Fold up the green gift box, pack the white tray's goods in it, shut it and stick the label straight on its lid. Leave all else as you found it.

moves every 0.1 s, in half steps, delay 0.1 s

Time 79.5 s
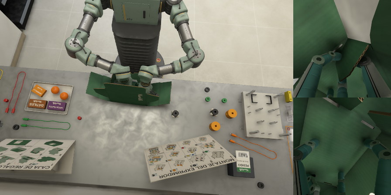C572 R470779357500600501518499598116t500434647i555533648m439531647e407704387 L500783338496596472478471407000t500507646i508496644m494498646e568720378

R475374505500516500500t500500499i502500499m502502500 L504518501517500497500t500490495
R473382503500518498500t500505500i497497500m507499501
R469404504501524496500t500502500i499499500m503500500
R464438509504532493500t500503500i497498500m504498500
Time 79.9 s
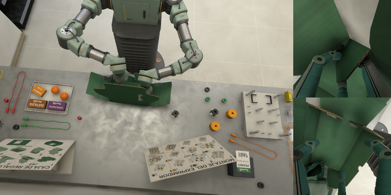C572 R465757357501600500529500596112t500436647i555532647m444532647e403688391 L500783338497598479477479405000t500507646i509496645m494498646e567720378

R457466514504538491500t500507501i492495501m508495501
R452480515504542489500t500499500i499499500m501499500
R452482517503544486500i503501500m498501500
R452482517503542486500t500496499i505503499m496502499
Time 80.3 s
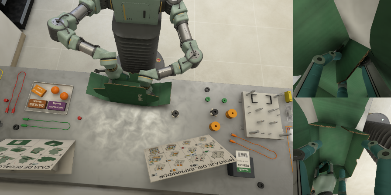C572 R457750360507600501551496586104t500439647i551530647m448530647e392685397 L500783338497598479477479405000t500507646i509496645m494498646e567720378

R454482517505542487500
R454484517505542487500
R451486519504542489500
R445488520504542489500
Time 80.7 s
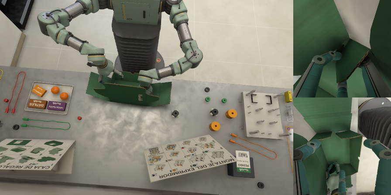C572 R449747363516599499572489569111t500436646i555532647m445532647e381684405 L500783338497598479477479405000t500507646i509496645m494498646e567720378

R437494522506544489500
R426502524508544491500
R415510528510542492500e432514564
R406514531510542492500e434518568
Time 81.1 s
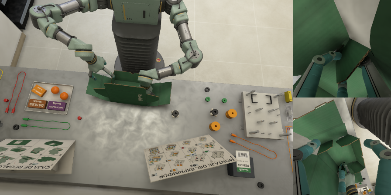C572 R437746367522598498587481546112t500436646i555532647m445532647e369686416 L500783338497598479477479405000t500507646i509496645m494498646e567720378

R404516530512542492500e435522573
R402516530511542494500
R402518532511542494500
R404516532511542494500
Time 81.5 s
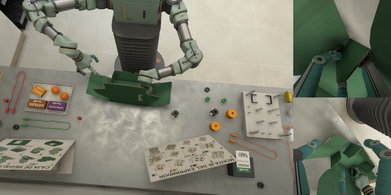C572 R419750373527596497595474520112t500436646i555532647m445532647e357690430 L500783338497598479478479405000t500507646i509496645m494498646e567720378

R408516531511542494500
R415514526509538494500
R435512520507530495500
R465506511
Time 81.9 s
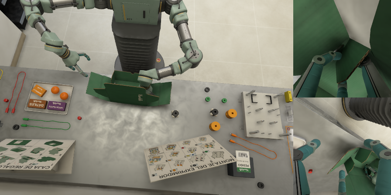C572 R402753378531595496595469493112t500436646i555532647m445532647e350697443 L500783338497598479478479405000t500507646i509496645m494498646e567720378

hold
R502498500
hold
hold
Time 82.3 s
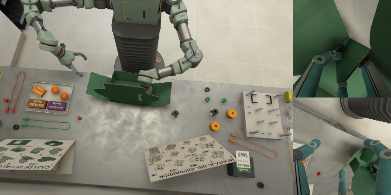C572 R399753379531595496594469489112t500436646i555532647m445532647e349697444 L500783338497598479477479405000t500507646i509496645m494498646e567720378

R507544497 L505518497506500499500t500487493i484508491m516508489
R513584494500502500500 L504518493511500498500t500480487i476513483m524512480
R532588492e508520471 L504518489515500499500t500477485i473515480m527514477
R551554490500502498500 L505518487515500499500i473515480
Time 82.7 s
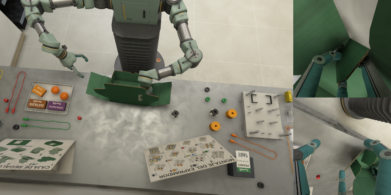C572 R400763379531595496594469488112t500436646i555532647m445532647e349701442 L500783337498598481477481405000t500507646i508496644m495498645e565720377

R569508489497500493500
R579476491492500488500 Lm527515477
R585456492489500484500m500501500
R585452490489500482500m500501500
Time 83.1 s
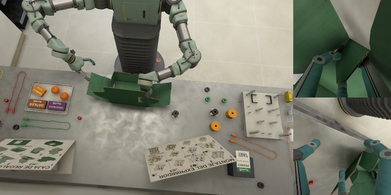C572 R413765377535593493593464488112t500436646i555532647m444531647e352699437 L500782336497599484477484404000t500506646i508496644m495498645e565720377

R588460489487498481500
R590474487483498482500t500498500i501501500m499501500
R594488488478498486500
R594500488476498489500t500497500i503501500m497502500e522500461
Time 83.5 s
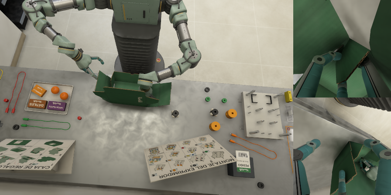C572 R429758374545588485588453493113t500435646i556532647m444532647e354699432 L500782336498599484477484404000t500506646i508496644m495498645e564720377

R594514490474502497500i502501500m497503500e528494452
R591524491471504504500i502501500m497503500e540490441
R583536494475508513500m497503500e555492425
R569540493482508519500t500502500i499500500m499501500
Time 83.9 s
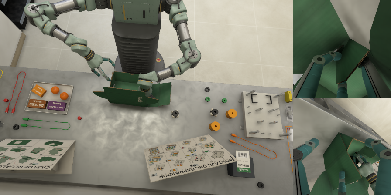C572 R445761372545584470588453500118t500433646i558533647m442532647e361697422 L500782336498599484477484404000t500506646i508496644m495498645e564720377

R546528493489506516500t500506501i495497501m506499501
R524514492494504511500t500511501i488493501m513494501 L506520499506500499500
R509506494t500518500i478487500m524488500
R505504495499500504500t500518499i478487499m527488499
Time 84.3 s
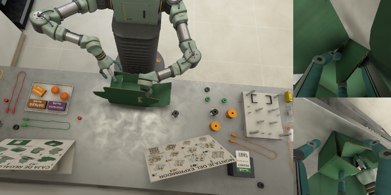C572 R452766371537585462592460499104t500442647i550529648m444530647e367696414 L500782336497599484476484404000t500506646i508496644m495498645e564720377

R505504493499498504500t500521497i475486495m532484495
R504504491499498506500t500507499i490493498m514493498
R502506490499500506500t500486501i518508500m485509500
R502504492t500495501i514506501m489507502
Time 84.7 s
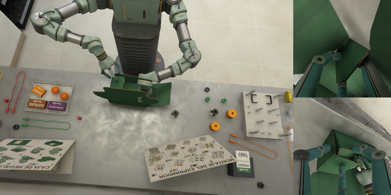C572 R454766370536585462592462500057t500460646i530518645m469517645e369696412 L500782336498599484476484404000t500506646i508496644m495498645e564720377

R502504490499500504500t500492500i514508500m482511501
R504502491499500504500t500498500i502502500
R506502491499500506500
R507502493t500502500i497498500m500500499
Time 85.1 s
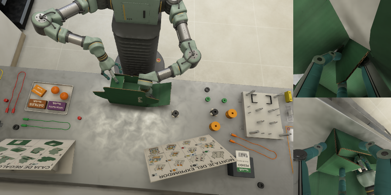C572 R454767368534586461593464500091t500450647i545526647m450529647e370696411 L500782336498599484476484404000t500506646i508496644m495498645e564720377

R507502493499500504500i497498500m505497500
R505502493497500504500i497498500m504498501
R505502493t500511499i486492498m515491500
R505502493499500504500t500517497i479488496m521488498
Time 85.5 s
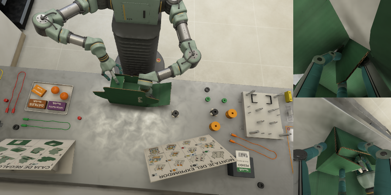C572 R454767367532586459594466501085t500452647i542524647m452528646e372696409 L500782336498599484476484404000t500506646i508496644m495498645e564720377

R505502493499500504500t500522495i472484492m530483494
R505502493499500504500t500496501i503502501m504498500
Rt500493502i513508503m495503502
R507498495t500491502i517511504m490506503
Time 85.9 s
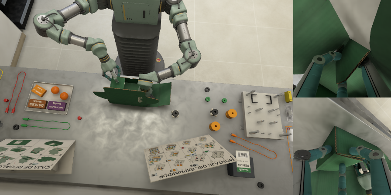C572 R455767366530586459595467501054t500461646i528516645m470518645e373695408 L500782336498599484476484404000t500506646i508496644m495498645e564720377

Rt500496501i509506501m493504502
Rt500499500i502501500m495502501
Rt500502499i498498499
Rm499500500
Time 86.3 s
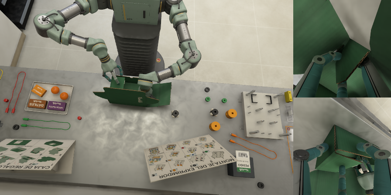C572 R455767365530586458595468501075t500456647i540523647m461523647e374695408 L500782336498599484476484404000t500506646i508496644m495498645e564720377

Rt500501500
R502502498502500502500t500498500i501500500m499501499
R504510493516500503500
R505518487529502506500m500500499
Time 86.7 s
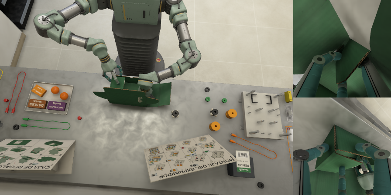C572 R455768365529587461595468500074t500456646i538522646m459524646e374695407 L500782336498599484476484404000t500506646i508496644m495498645e564720377

R507524485537500509500m501499500
R507530487538498512500t500502500i498499500m503498500
R505534493536492515500t500503500i496498500m503497500
R502536500531488516500t500509499i488494498m511493499
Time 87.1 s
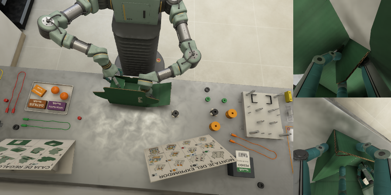C572 R456773363524595482597475495073t500457646i538521646m460524646e382692401 L500782336498599484476484404000t500506646i508496644m495498645e564720377

R499532506520490512500t500517496i478488494m522487495
R496524509511494508500t500525492i470483487m531481488
R496518509505496507500t500523493i475485489m523485491
R500518512t500525492i477484490m513490495
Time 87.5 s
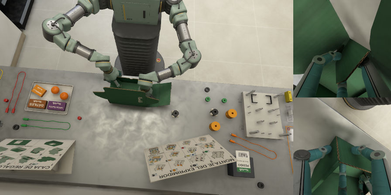C572 R455777365518598492598482498038t500466644i524516643m485510639e386693399 L500782336498599484476484404000t500506646i508496644m495498645e564720377

R500518510501496504500t500520495i481484492m499498503
R500520510501496506500t500522493i482483492
R498518510498492510500t500520493i482484491m500497501
R498518510495488513500t500523492i480484489m508491496
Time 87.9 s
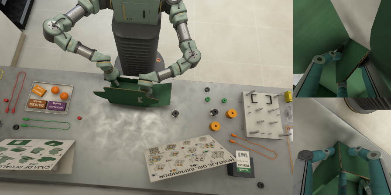C572 R453779367514599492599486502027t500475643i519509642m485510642e387693398 L501783336498599484476484404000t500506646i509496644m495498645e564720377

R498516512492482519500m511489494
R495518513491478523500i482485490m511488493
R491520515493476525500t500520491m511487492
R489522516493476523500
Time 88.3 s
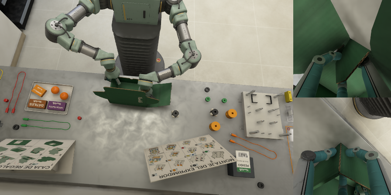C572 R453780368503599488599499515023t500477643i514507641m485512643e392690396 L501783336498599484476484404000t500506646i509496644m495498645e564720377

R487520514494482519500t500520491i487488492m511484492
R487518512497488514500i490489493m511482491
R488516510501496504500t500516493i485492491m518485489 Li472515479
R486516508502498498500
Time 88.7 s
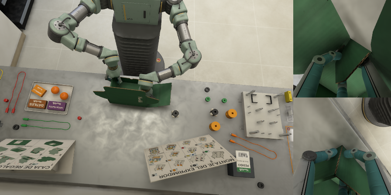C572 R452780369496599484597508525020t500479643i510506640m484513643e395689395 L501783336498599484476484404000t500506646i509496644m495498645e564720377

R487514506502500492500
R487514506500500490500
R487512504500500490500
R487512504500498490500
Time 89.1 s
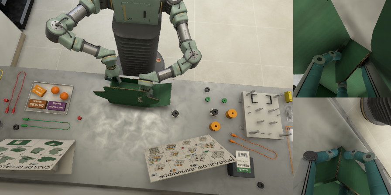C572 R451781369503598483597501525018t500481643i508507640m485515643e389691397 L501783336498599484476484404000t500506646i509496644m495498645e564720377

R487510504500498490500
R487510504500498490500t500512494m518483487
R487508504500500488500
R489508504500500488500
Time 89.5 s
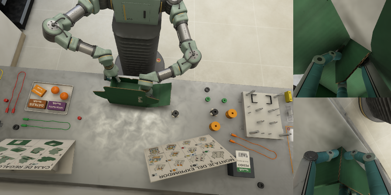C572 R451781369511598482596494527018t500483642i508508640m484516643e384694400 L501783336498599484476484404000t500506646i509496644m495498645e564720377

R489508504t500510495m519483486
R489506504501500496500
hold
Rt500509496i490490492
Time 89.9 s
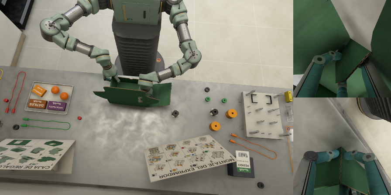C572 R451781369515597482596490527017t500483641i507508639m485516643e381696402 L501783336497599484476484404000t500506646i509496644m495498645e564720377

Rm520483486
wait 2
R495508503502502511500t500505498i495493496m514486490
R497508504504504523500t500502500i499495498m511488493
R500510502504506531500t500500501i501496500m508490495
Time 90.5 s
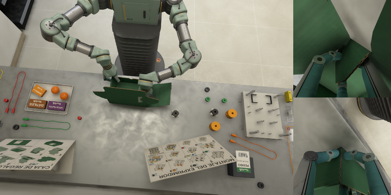C572 R451781369510598482596495527017t500482642i507507639m485516643e384694400 L501783336498599484476484404000t500506646i509496644m495498645e564720377

R500512502504506531500t500499501i503498501m506491496
R498512502504504523500t500499500i503500502m504492497
R496510501504502513500t500501499i503502502m501492499
Rt500501500i503502502
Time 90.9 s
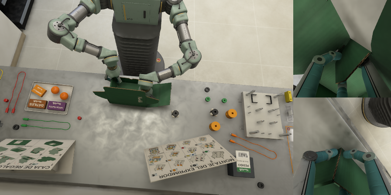C572 R451782370496599484597508524021t500480643i511506641m484517643e394690395 L501783336497599484476484404000t500506646i509496644m495498645e564720377

Rt500501500m500492500
Ri502501501
Rm501492499
Rt500500499
Rt500502499i498499499m504491498
R491504502499500494500t500510495i489494493m513486492
R491502502498498487500t500515493i484490489m519482488
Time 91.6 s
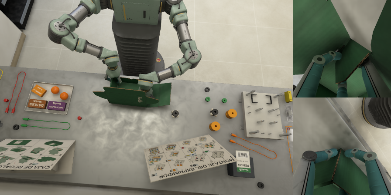C572 R451782370495599485597508525023t500480643i512507642m483517643e394690395 L501783336498599484476484404000t500506646i509496644m495498645e564720377

R489502502499498484500i487492491
R489500502498498481500t500517493i487492492m522480486
R491498504498498481500t500516493m521482486
R491498504498496481500i487490491m519484487
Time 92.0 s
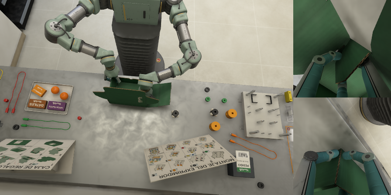C572 R450782370507598483597498526013t500484642i507506639m487513643e385694399 L501783336498599484476484404000t500506646i509496644m495498645e564720377

R493498503499498485500i487488490m518486488
R495498503498498489500i487487489m517488489
Rt500512494m518489488
hold
